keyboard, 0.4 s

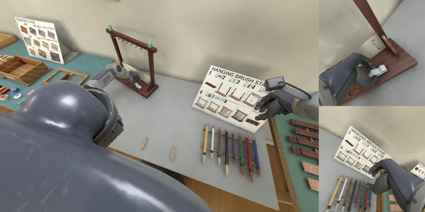R 359 334 184, -1 100 0, 55 1 83, 28, tips 15 25 125, 24 68 126, 6 68 126, -10 40 66, -22 39 60. L -183 614 598, 0 100 1, -61 0 -79, 16, tips 15 -30 124, 24 -61 125, 6 -61 125, -10 -43 56, -22 -42 51. Base. Head 34 57. Camera 674, 0 84 54, 100 0 0

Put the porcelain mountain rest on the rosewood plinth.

L> d1 f1 q1 x15
